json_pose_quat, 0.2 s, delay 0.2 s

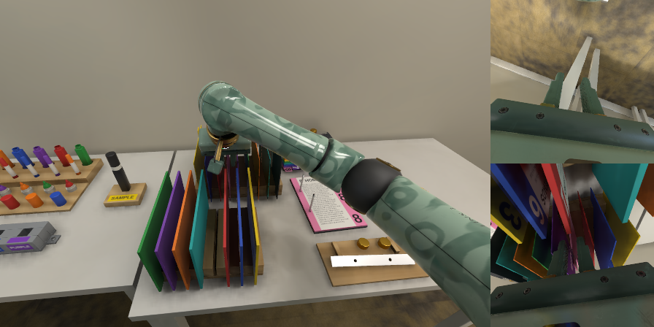R 624 -69 998, 41 -7 -91, 14 99 -1, 16. L 294 149 662, 19 -22 -96, 8 97 -21, 28. Base. Head -12 37. Camera 172 -18 1336, 78 -17 -61, -21 -98 0
{"right": {"position": [0.624, -0.069, 0.998], "rotation": [0.213, 0.066, 0.975, -0.021], "gripper": 0.016}, "left": {"position": [0.294, 0.149, 0.662], "rotation": [0.102, 0.030, 0.988, -0.109], "gripper": 0.028}, "base": [0.000, 0.000, 0.000], "head": [-0.214, 0.649]}

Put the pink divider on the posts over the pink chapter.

{"right": {"position": [0.623, -0.069, 0.998], "gripper": 0.000}}
